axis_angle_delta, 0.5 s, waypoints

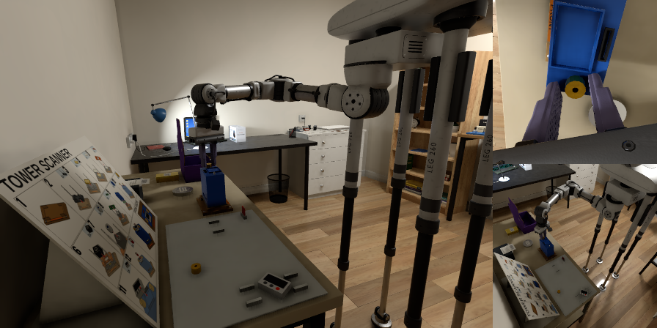R 687 -217 960, 0 -1 -100, 94 35 0, 28. Base. Camera 862 607 1160, -34 -91 -24, -93 36 -3

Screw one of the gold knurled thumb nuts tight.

position: 0.0 -0.1 0.0; rotation: 0.00 0.00 1.00 60.2
base: 0.0 0.0 0.0
